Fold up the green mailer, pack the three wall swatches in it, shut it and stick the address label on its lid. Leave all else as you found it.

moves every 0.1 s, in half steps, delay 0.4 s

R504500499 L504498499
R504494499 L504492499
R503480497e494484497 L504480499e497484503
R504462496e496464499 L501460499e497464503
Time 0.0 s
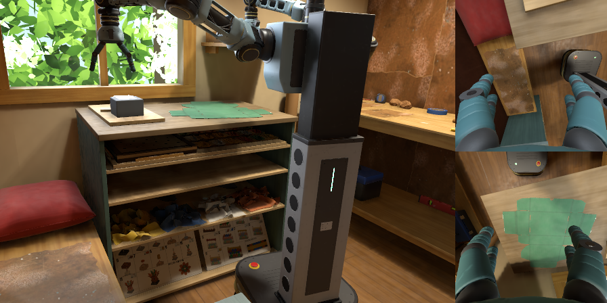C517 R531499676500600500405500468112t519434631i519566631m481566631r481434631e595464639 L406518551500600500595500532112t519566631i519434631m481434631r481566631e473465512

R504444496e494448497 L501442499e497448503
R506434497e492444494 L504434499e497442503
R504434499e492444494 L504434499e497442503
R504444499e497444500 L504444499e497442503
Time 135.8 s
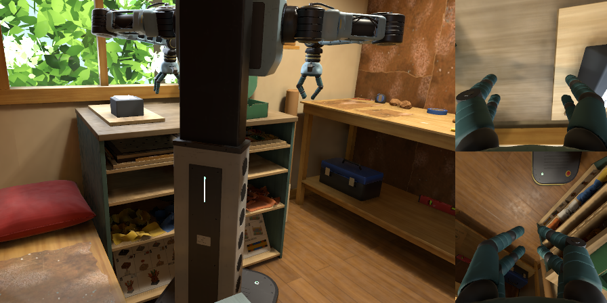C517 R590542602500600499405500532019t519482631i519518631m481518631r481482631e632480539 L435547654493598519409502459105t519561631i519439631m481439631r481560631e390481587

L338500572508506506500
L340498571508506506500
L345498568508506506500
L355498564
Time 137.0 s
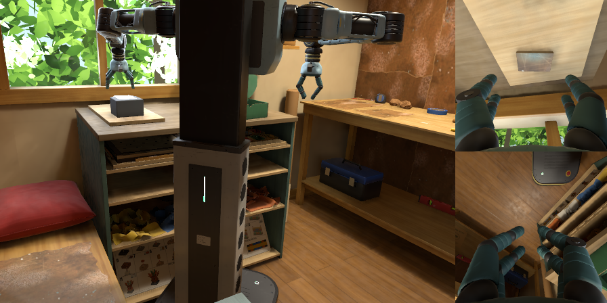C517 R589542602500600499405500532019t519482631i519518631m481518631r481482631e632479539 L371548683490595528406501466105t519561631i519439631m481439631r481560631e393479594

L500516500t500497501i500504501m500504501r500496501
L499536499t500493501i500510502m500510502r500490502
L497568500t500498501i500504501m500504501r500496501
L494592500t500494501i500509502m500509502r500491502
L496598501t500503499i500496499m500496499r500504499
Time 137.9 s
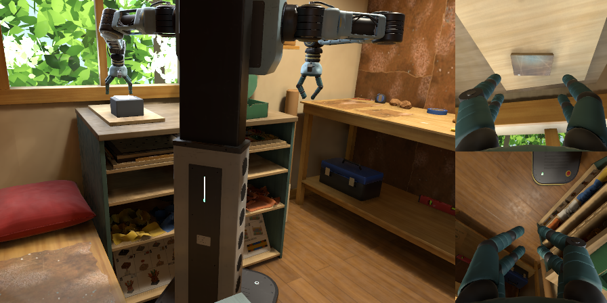C517 R589542602500600499405500532019t519482631i519518631m481518631r481482631e632479539 L370556684490595529406500466095t519556632i519446633m481446633r481554633e395481598

hold
hold
Lt500495500i500505500m500505500r500495500
Lt500489500i500511500m500511500r500489500
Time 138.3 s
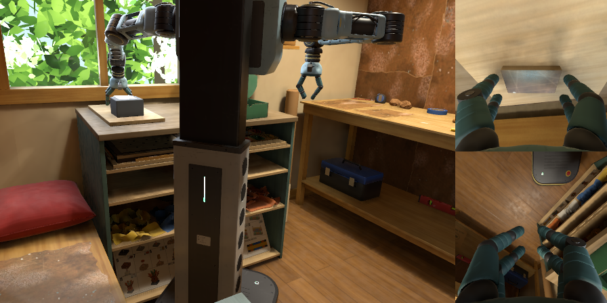C517 R589542602500600499405500532019t519482631i519518631m481518631r481482631e632479539 L369569684490595529406500466100t519558631i519442632m481442632r481558632e399485602

Lt500489500i500511500
Lt500489500i500511500m500510500r500489500
Lt500499500i500501500m500499500r500501500
Lt500496501i500508502m500504501r500496501
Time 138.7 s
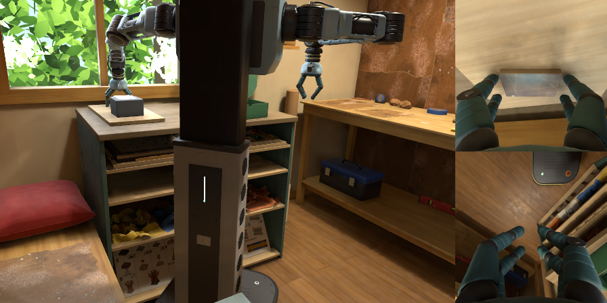C517 R590542602500600499405500532019t519482631i519518631m481518631r481482631e632479539 L369570684489595529406500466100t519558631i519442631m481442632r481557632e399486603

Lt500491501i500515502m500511501r500490501
Lt500488501i500520501m500516500r500484500
Lm500512500r500488500
L501490499t500485500i500522500m500509499r500491499
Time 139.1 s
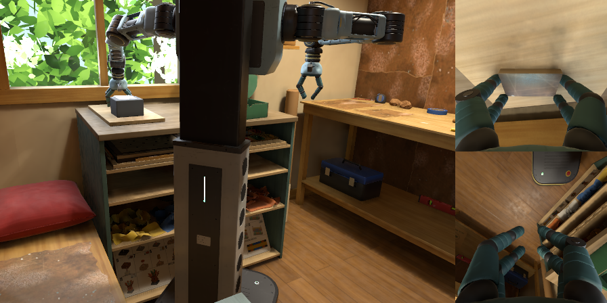C517 R589542602500600499405500532019t519482631i519518631m481518631r481482631e632479539 L369570684489595529406500466086t519550631i519448631m481452632r481546632e400486603

L501474499
L501448499t500486500i500521500
L501424496
L501406496
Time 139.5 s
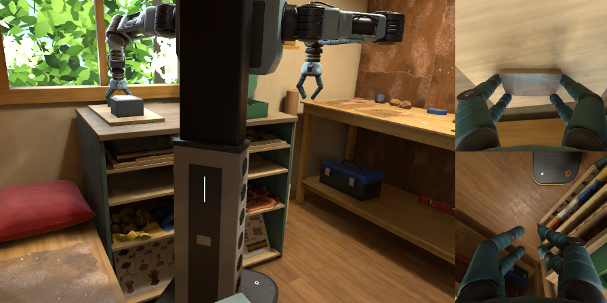C517 R590542602500600499405500532019t519482631i519518631m481518631r481482631e632479539 L369570684489595529406500466085t519550631i519449631m481458632r481541632e399486603

L501398496
L501410499
L501430499
L501456499
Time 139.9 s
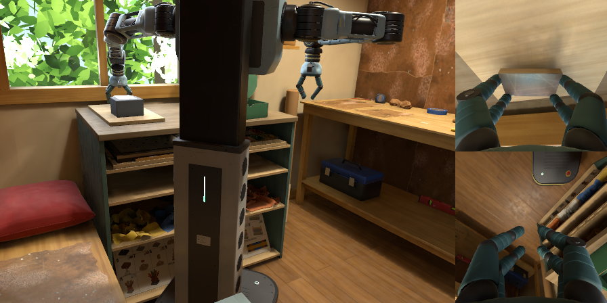C517 R589542602500600499405500532019t519482631i519518631m481518631r481482631e632479539 L369564684489595529406500466084t519549631i519449631m481458632r481540632e397483601

hold
hold
hold
hold
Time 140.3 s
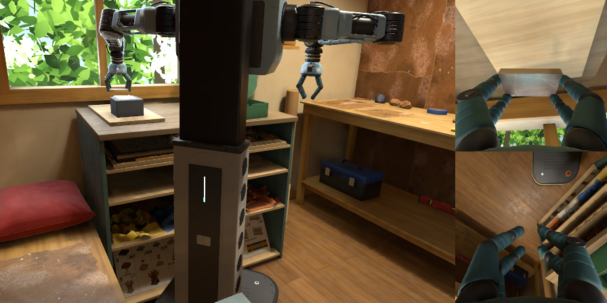C517 R589542602500600499405500532019t519482631i519518631m481518631r481482631e632479539 L369550684489595529406500466084t519549631i519449631m481458632r481540632e394480596

L526498486500498500500
L553498474
L594498453500496500500
L626496437500496500500
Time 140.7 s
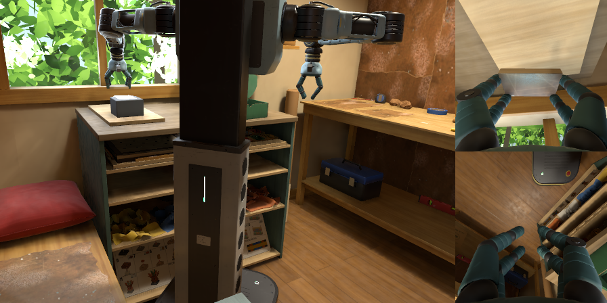C517 R589542602500600499405500532019t519482631i519518631m481518631r481482631e632479539 L369547684489595529406500466084t519549631i519449631m481458632r481540632e394480596

L648496428500494500500
L659496425501494499500e482506448
L660498424501494499500e489508463
L662500422500494497500e496506482
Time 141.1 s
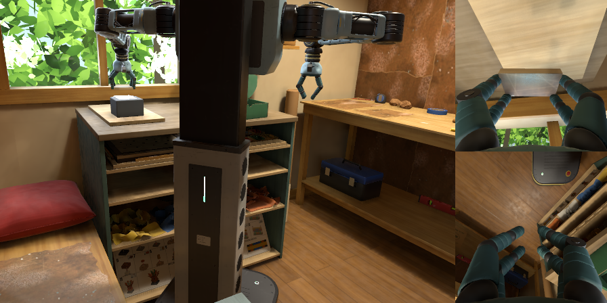C517 R589542602500600499405500532019t519482631i519518631m481518631r481482631e632479539 L378548680489595528407499464084t519549631i519449631m481458632r481540632e391480591

L662500422e500504497
L662500422499496499500
L662500422499496499500
L662498422499494499500
